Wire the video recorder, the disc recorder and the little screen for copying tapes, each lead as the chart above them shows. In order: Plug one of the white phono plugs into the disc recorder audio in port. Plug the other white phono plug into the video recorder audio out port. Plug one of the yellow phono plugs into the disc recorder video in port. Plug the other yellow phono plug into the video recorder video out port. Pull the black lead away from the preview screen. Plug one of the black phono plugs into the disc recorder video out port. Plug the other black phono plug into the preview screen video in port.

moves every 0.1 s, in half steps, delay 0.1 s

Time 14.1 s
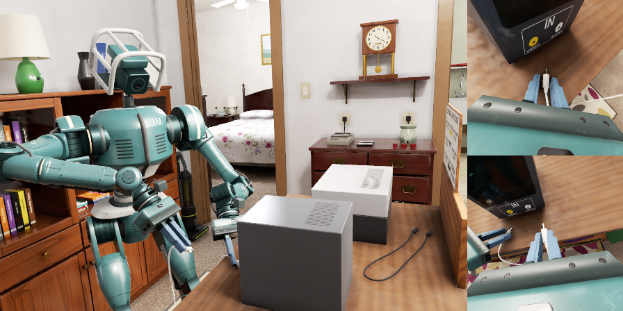C511 R467597452563572470457500410011e360539461 L500622477520572433404500472017e500602586

hold
hold
R496500501 L498498501
R476502511 L498472509
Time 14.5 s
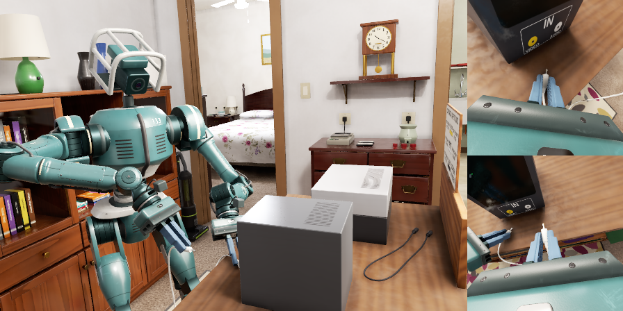C511 R467597452563572470457500410011e360539461 L500622477520572433404500472011e500602586

R452502523500502500500 L501442520500500500500
R432500532499504498500e439498506 L513424540500498500500
R420500536500506500500 L527424555500494500500
R417500537500506500500 L536434567502494499500
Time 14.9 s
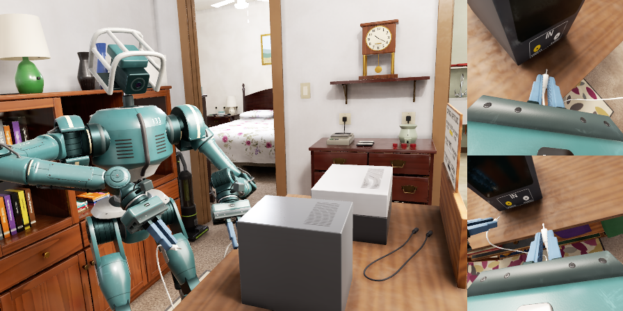C511 R456597457562572469455500411011e351540462 L501610483520572433404500471011e503599588

R415504537500506500500 L539444568502494499500
R420502536500504500500 L536456559500494500500
R428502533501504502500 L529468546500494500500
R441502528501504502500 L515484525
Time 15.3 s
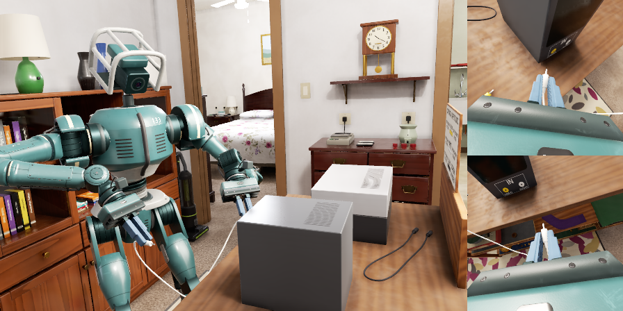C511 R438597465561571466452500412011e335541466 L509599497523572434406500467011e510595597

R454502521e461500518 L504494509
R474500511500502500500e478494510 L500500500
hold
hold
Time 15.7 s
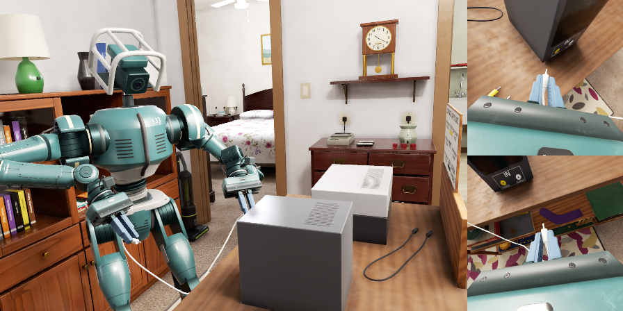C511 R430597469560572465450500414011e326542469 L510597499524572435406500466011e512594599

hold
L500500500
hold
hold
